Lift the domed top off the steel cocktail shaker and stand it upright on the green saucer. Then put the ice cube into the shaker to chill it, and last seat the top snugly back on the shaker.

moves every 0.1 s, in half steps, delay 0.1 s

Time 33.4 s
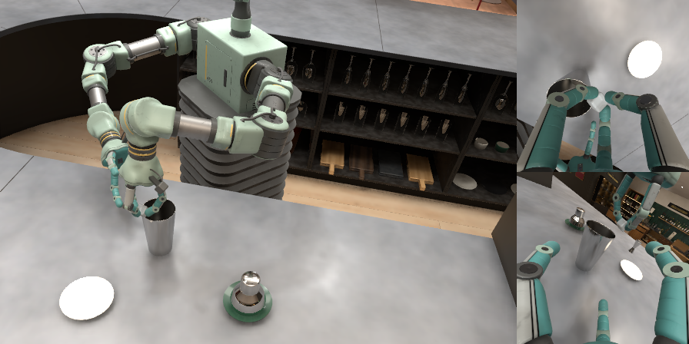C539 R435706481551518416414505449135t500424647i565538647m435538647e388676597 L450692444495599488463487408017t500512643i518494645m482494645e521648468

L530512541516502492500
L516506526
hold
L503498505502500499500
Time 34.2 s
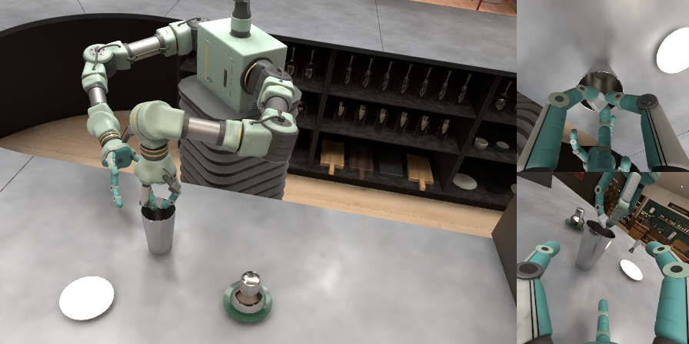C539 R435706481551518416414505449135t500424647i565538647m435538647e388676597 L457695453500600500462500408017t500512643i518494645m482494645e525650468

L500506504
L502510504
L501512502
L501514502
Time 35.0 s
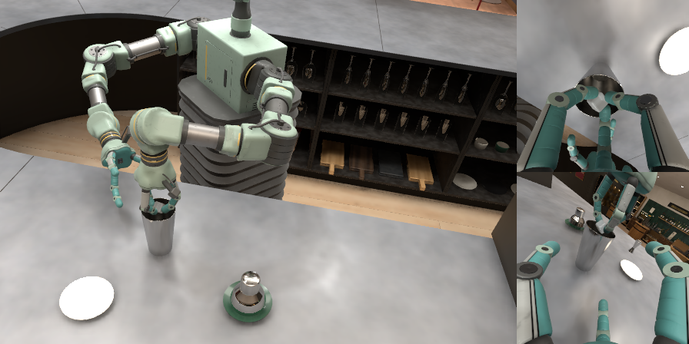C539 R435706481551518416414505449135t500424647i565538647m435538647e388676597 L457699453500600500462500408017t500512643i518494645m482494645e525652467

Lt500513504i504494502m496494502
L502496504t500511503i505493502m495494502
Lm496495501
Lm498498500
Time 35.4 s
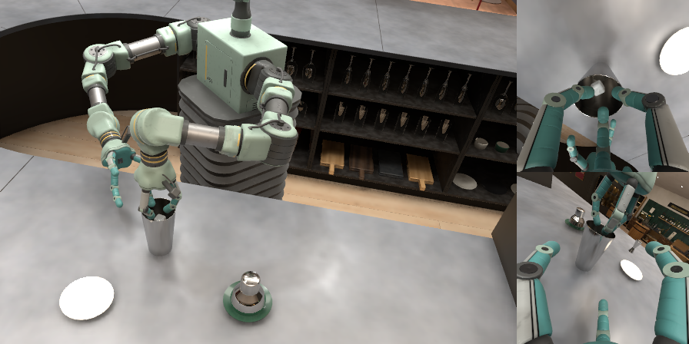C539 R435706481551518416414505449135t500424647i565538647m435538647e388676597 L457699453500600500462500408035t500525647i522487647m478488647e525652467

Li501500500
hold
hold
L502490504
L502482504
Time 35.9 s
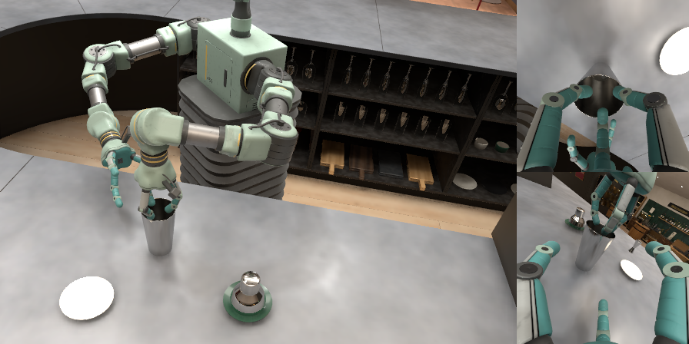C539 R435706481551518416414505449135t500424647i565538647m435538647e388676597 L457699453500600500462500408036t500526647i523487647m478487646e525652467

L506474499
L517468494t500504500i503498500m496498500
L536470482t500513500i510494500m489494500
L554476469t500515500i513492500m487493500
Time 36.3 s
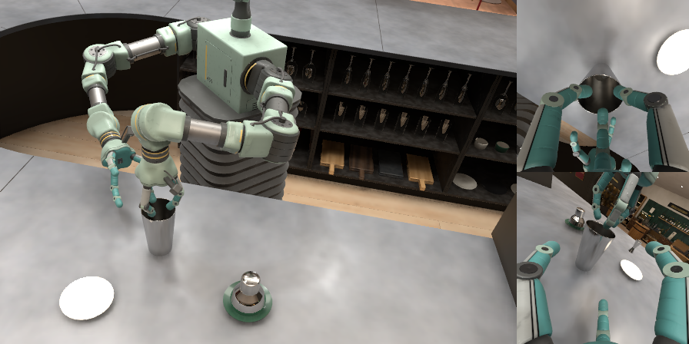C539 R435706481551518416414505449135t500424647i565538647m435538647e388676597 L459695451500600500462500408044t500530647i526485647m474485646e527649468

L575488457
L590500446m494497500
L600506441500502500500
L603510437
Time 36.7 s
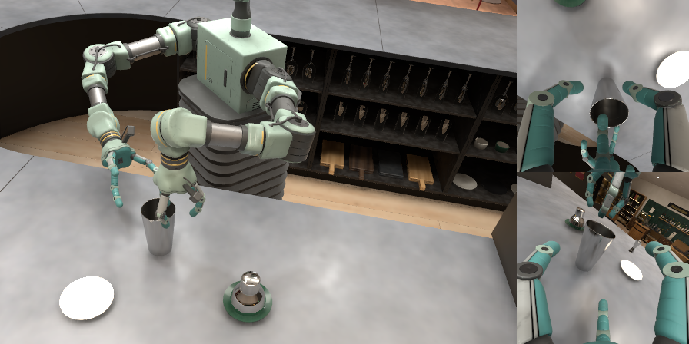C539 R435706481551518416414505449135t500424647i565538647m435538647e388676597 L474694442500600500462500408067t500541647i536479647m464480646e538650468

L603510437
L603512437499502498500
L603510437
L604512439
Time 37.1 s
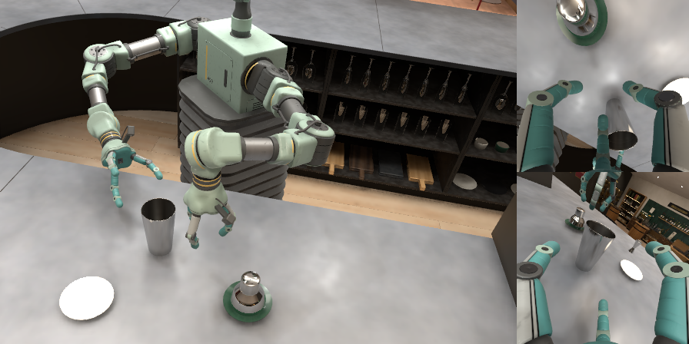C539 R435706481551518416414505449135t500424647i565538647m435538647e388676597 L492697430500600500460500408067t500542647i536479647m464479646e549652470

L602518440
L597526442
L585532450497502499500
L571534459
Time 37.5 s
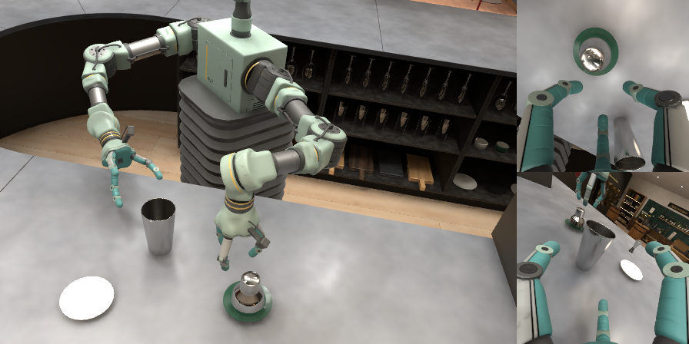C539 R435706481551518416414505449135t500424647i565538647m435538647e388676597 L507701420500600500460500408067t500542647i536479647m464479646e555654471

L553530471
L534522482
L519512493500500500500
hold
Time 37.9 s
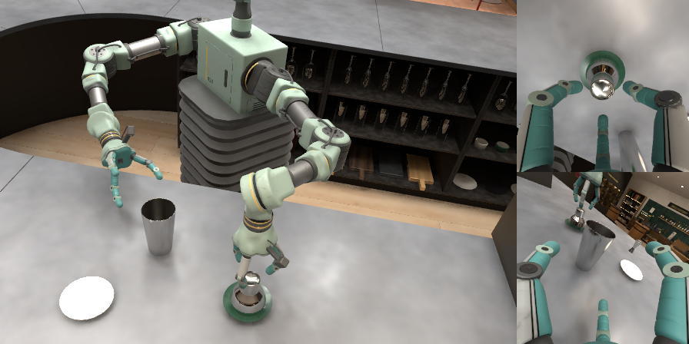C539 R435706480551518416414505449135t500424647i565538647m435538647e388676597 L516706414500600500459500409067t500542647i536479647m464479646e558656472

hold
hold
L500502504
L500508504
L498514505
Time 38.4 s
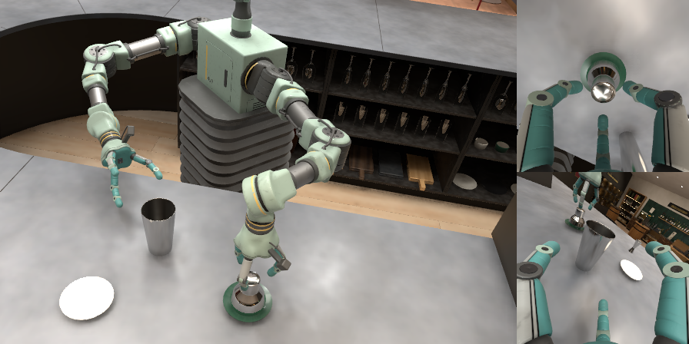C539 R435706481551518416414505449135t500424647i565538647m435538647e388676597 L517708414500600500460500409067t500542647i536479647m464479646e558657472

L498518505
L498522505
L498526505t500496500i496502500m504502500
L500524504t500488500i489506500m510506500
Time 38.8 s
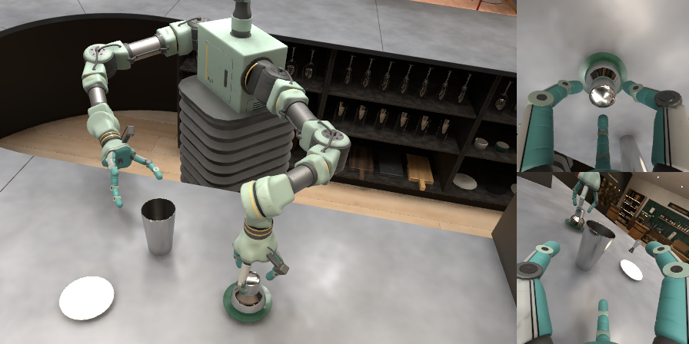C539 R435706481551518416414505449135t500424647i565538647m435538647e388676597 L516712414500600500459500409066t500541647i536479647m464480646e558659472

L500520504t500488500m510506500
L500512504t500492500i493504500m507504500
L500506504t500490497i488507496m512507496
L502502504t500497500i497502500m502501500
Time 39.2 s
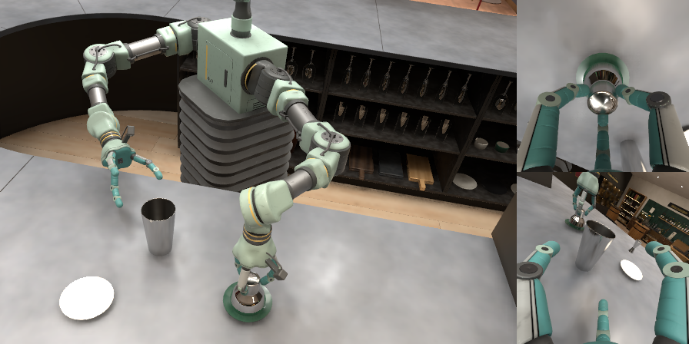C539 R435706481551518416414505449135t500424647i565538647m435538647e388676597 L516715414500600500460500409042t500529647i525485647m475486646e559660472

Lt500490497i488507495m511506496
Lt500478490i473516485m526515486
Lt500466481i460523471m539522472
Lt500466481i460523470m539522471
L500496504t500467481
